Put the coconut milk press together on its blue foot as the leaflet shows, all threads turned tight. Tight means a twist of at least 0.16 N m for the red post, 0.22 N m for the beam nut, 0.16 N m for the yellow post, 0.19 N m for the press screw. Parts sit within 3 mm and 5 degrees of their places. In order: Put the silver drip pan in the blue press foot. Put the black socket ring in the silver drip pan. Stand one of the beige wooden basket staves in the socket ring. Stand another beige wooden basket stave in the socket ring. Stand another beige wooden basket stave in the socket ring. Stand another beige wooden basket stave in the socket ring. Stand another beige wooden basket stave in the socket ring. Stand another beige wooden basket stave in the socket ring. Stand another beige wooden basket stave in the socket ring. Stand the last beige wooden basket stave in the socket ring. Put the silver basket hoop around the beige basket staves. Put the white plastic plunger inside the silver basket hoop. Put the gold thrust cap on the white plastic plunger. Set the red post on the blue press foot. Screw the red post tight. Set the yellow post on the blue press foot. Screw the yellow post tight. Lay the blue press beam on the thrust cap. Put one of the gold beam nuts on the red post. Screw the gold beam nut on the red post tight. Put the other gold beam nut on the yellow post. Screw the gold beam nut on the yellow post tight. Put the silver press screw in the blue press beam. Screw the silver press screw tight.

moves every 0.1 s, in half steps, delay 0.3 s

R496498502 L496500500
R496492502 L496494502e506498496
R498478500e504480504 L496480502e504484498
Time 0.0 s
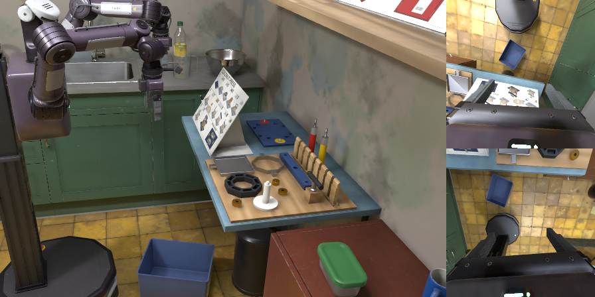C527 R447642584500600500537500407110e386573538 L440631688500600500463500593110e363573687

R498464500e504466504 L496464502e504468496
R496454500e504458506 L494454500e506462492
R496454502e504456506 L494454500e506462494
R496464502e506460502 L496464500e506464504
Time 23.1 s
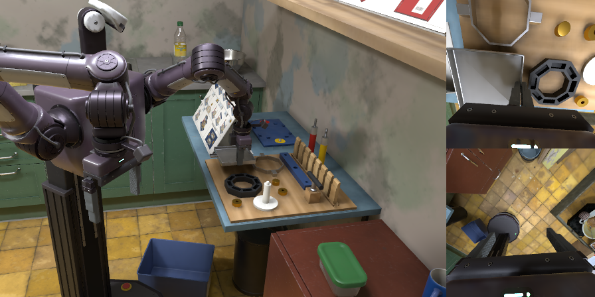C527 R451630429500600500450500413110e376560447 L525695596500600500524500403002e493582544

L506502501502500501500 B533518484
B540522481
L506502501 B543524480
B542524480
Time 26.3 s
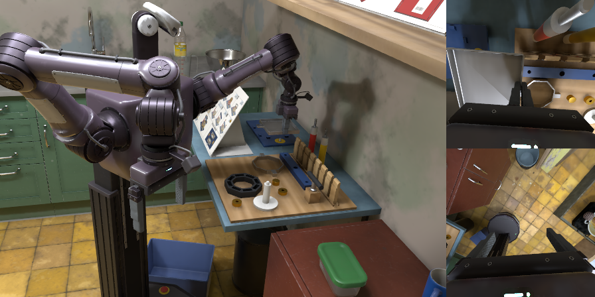C527 R475629423500600500441500419110e403560449 L573681643499600500521500402003e549580576

L496536607501498498500
L496538600503496499500
L495538587
L497532556
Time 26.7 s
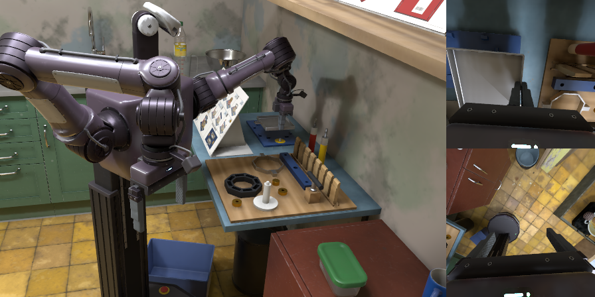C527 R475629423500600500441500419110e403561449 L573689669500600499522499403003e551588600

L499524529
L501514512
L500506504
hold
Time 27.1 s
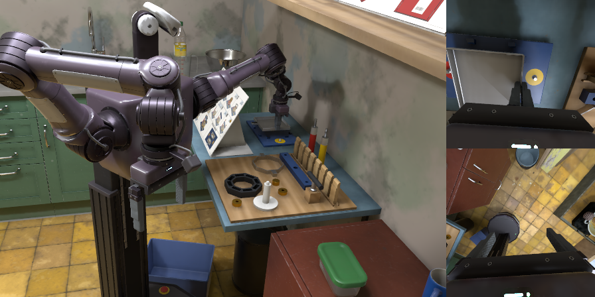C527 R475629423500600500441500419110e403561449 L572698685500600500524500403002e547598619

hold
L497496501
hold
hold
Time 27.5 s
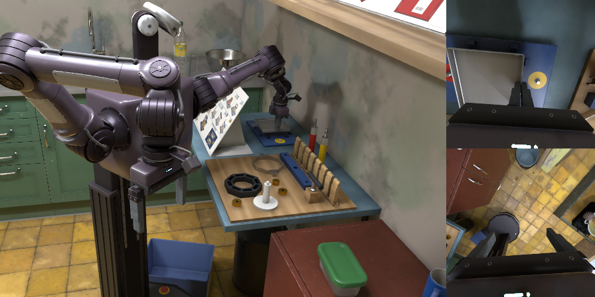C527 R475630422500600500441500419110e403561448 L572700687500600500524500403002e546600621

hold
hold
hold
L495494497
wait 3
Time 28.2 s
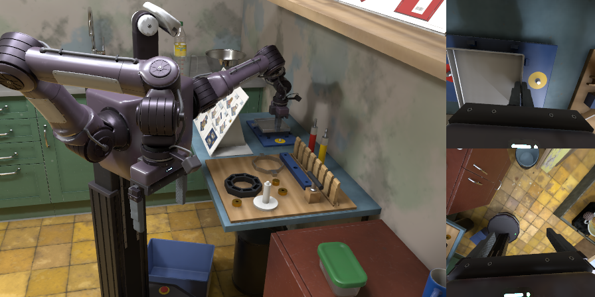C527 R475629423500600500441500419110e403561449 L572700687500600500524500403002e546600621

L502500501502500501500
L504504500
L503508499
L500510500503500499500
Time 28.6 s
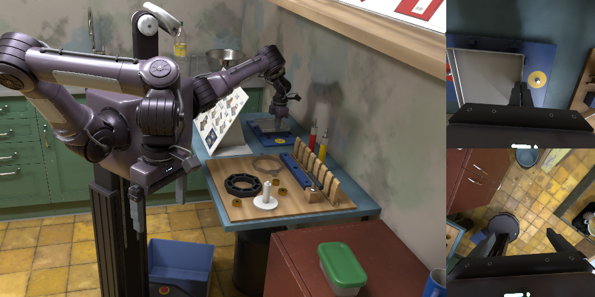C527 R475629423500600500441500419110e403561449 L572699686500600500524500403002e546600621

L500510500
L498510499502500501500
L498512499
L497512501
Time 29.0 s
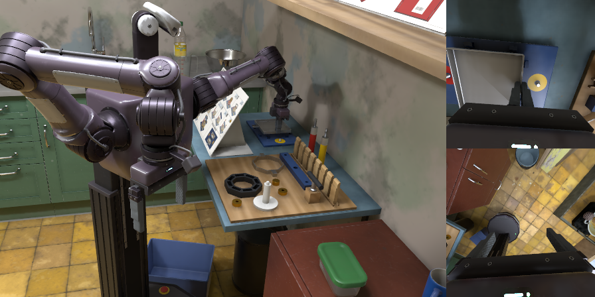C527 R475629423500600500441500419110e403561449 L573702686500600501524501403003e547601621

hold
hold
hold
L496498498500500500512
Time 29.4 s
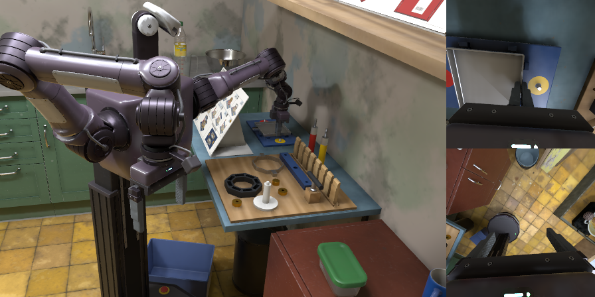C527 R475629423500600500441500419110e403561449 L573705686499600501524501403003e547603621

hold
hold
hold
hold
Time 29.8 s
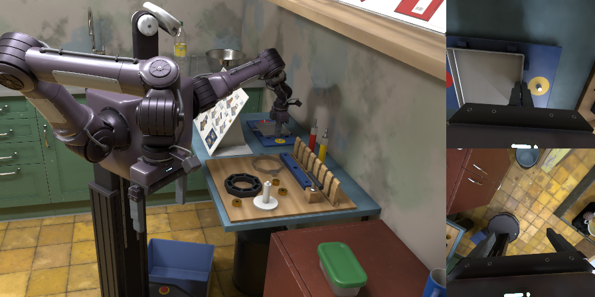C527 R475629423500600500441500419110e403561449 L573706686499600501524501403003e547603622

hold
L497494501
L497470501
L497448501
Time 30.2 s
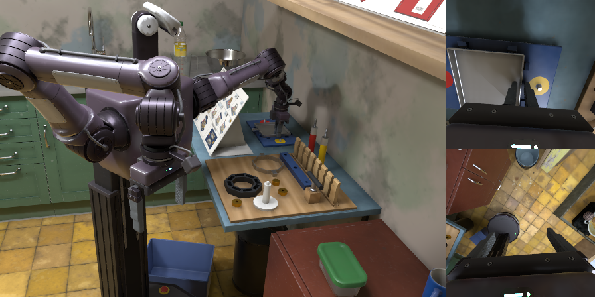C527 R475629423500600500441500419110e403560449 L573705686499600501524501403015e547603622

L502448505
L511458514
L521466530
L527472540
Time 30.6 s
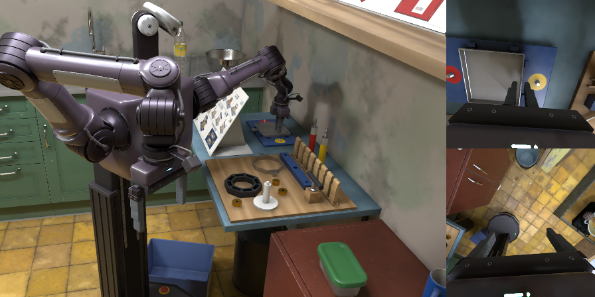C527 R475629423500600500441500419110e403560449 L573698687499600501524502403015e547600620

L520490528
L507508512
L503508504501500498500
L498500499
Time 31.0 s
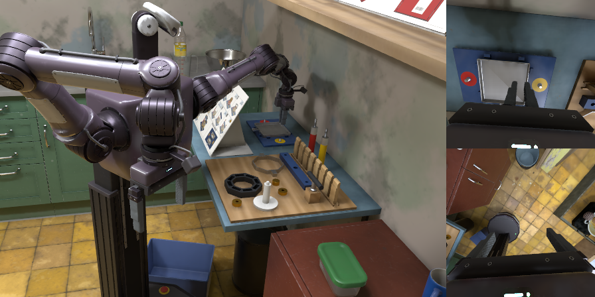C527 R475629423500600500441500419110e403560449 L579692693499600501524501403015e542601627

hold
hold
hold
hold
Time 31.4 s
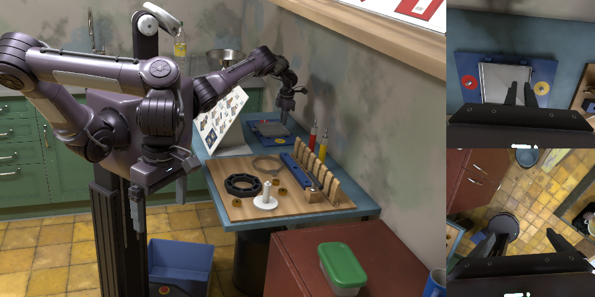C527 R475630422500600500441500419110e403561449 L580693694499600501524501403015e541603629

L498500499
hold
hold
hold
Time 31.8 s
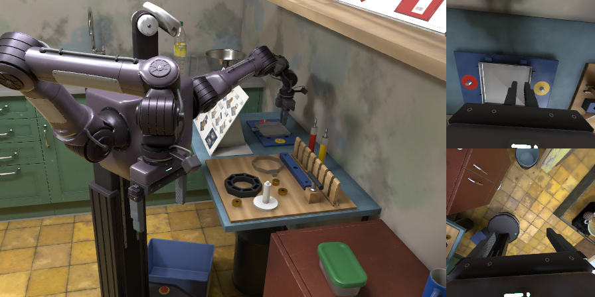C527 R475629423500600500441500419110e403561449 L580693694500600501524501403015e541603629

B499499500
B493494500
B482486501
B470477501
B462470501
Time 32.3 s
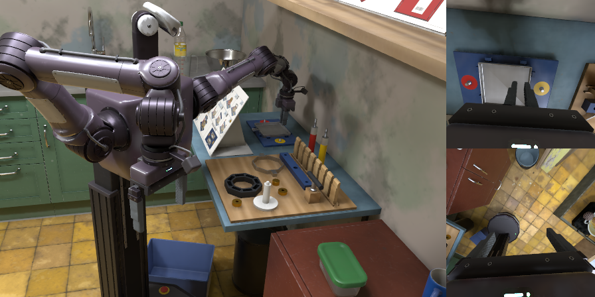C527 R475629423500600500441500419110e403560448 L580694694499600501524501403015e541603629

B460468501
B463470501
L505504498 B471477501
B483487501
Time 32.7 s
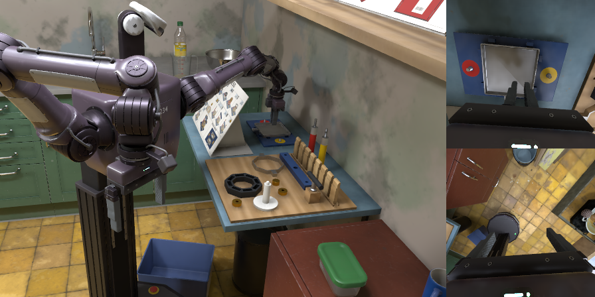C527 R460629422500600500441500419110e387561448 L564694694499600501524501403015e526602629

hold
hold
hold
hold
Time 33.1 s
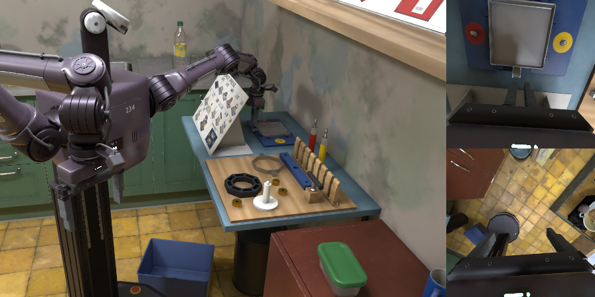C527 R442629421501600500441500419110e372560447 L545693694500600501525501403015e508603629

hold
hold
hold
hold
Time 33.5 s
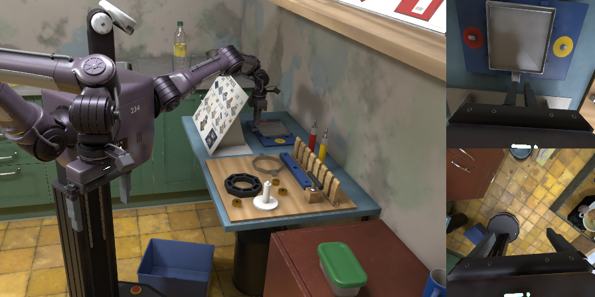C527 R446630422499600500441500419110e373560447 L548694694499600501524501403015e509603629

hold
hold
hold
Le497494501
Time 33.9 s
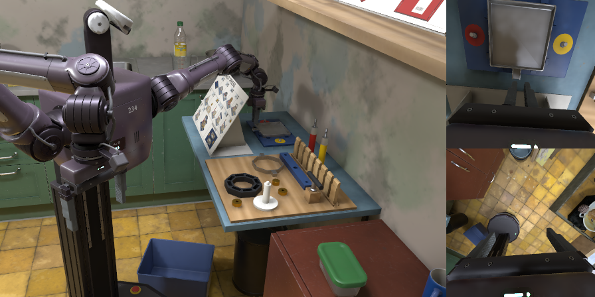C527 R444629422500600500441500419110e372560447 L547693694500600501524501403015e509603629

hold
L498494495500500500523e497486496
L501484485e503474486
L508474466
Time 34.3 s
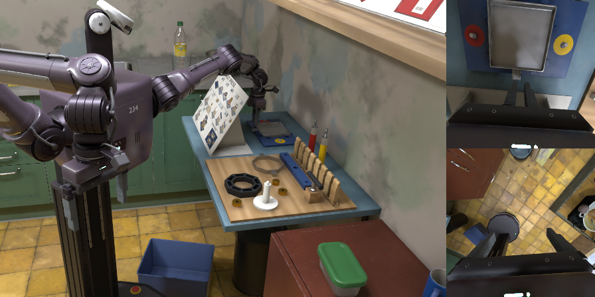C527 R444629422500600500441500419110e372561447 L547694694500600501525501403015e509602629

L515474438
L522480410
L527484391
L528488385
